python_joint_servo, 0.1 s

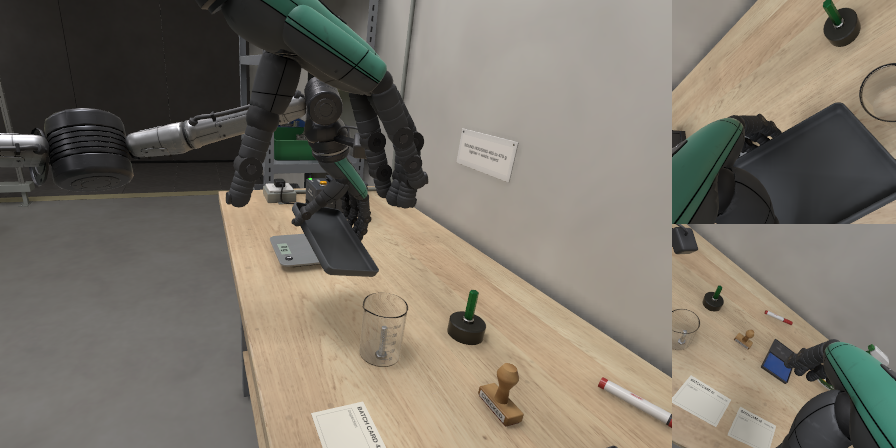R joints 105 19 -71 90 -114 99 -115, 511 7 349, 0 0 -100, 100 0 0, 96, tips 15 -12 123, 21 106 124, 4 106 125, -13 107 122, -28 104 102. L joints 81 31 -52 54 44 -94 22, 632 325 175, -34 10 -94, -92 -25 30, 96, tips -1 11 121, 23 -111 120, 4 -110 122, -13 -109 119, -29 -107 101. Torso joints 324. Camera 426 -265 432, 32 87 -37, 94 -32 6
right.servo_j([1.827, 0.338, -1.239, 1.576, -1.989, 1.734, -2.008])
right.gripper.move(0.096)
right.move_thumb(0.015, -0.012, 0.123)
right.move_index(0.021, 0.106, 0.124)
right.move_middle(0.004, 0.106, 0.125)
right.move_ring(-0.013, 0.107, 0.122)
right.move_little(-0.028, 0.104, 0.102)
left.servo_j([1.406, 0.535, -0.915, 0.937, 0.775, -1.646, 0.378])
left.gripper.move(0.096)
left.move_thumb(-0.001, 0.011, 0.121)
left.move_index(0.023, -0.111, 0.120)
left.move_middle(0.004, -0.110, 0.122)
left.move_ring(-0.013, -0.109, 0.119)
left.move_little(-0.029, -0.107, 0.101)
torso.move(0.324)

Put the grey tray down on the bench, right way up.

left.servo_j([1.297, 0.628, -0.851, 1.090, 0.747, -1.610, 0.653])
left.gripper.move(0.091)
left.move_thumb(0.001, -0.020, 0.125)
left.move_index(0.022, -0.098, 0.123)
left.move_middle(0.004, -0.100, 0.124)
left.move_ring(-0.012, -0.098, 0.122)
left.move_little(-0.029, -0.108, 0.100)
